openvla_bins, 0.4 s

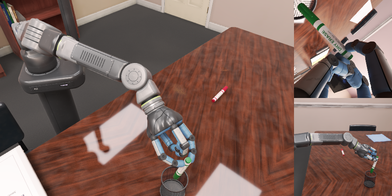R 96 162 557, 49 86 -15, 29 -32 -90, 0, tips 0 28 95, 16 1 145, 0 -6 115, -10 0 141. Camera 722, 0 -73 -69

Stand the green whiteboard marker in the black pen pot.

128 163 161 128 128 128 0 128 128 128 128 128 128 128 128 128 128 128 128
